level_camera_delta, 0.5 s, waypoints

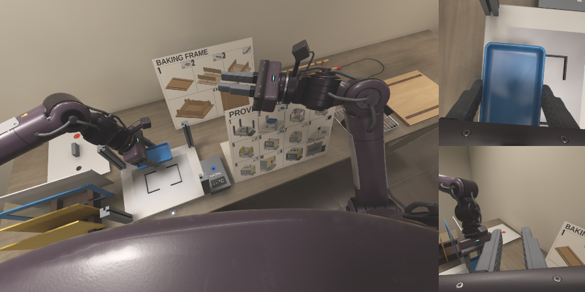R 14 289 338, -97 7 23, 22 -9 97, 24. L -230 562 284, 32 94 12, 35 0 -94, 69. Base. Head -6 60. Camera 687, 0 87 49, 100 0 0

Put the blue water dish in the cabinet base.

R500500500500500500500 L517538450492500502490 B500500500
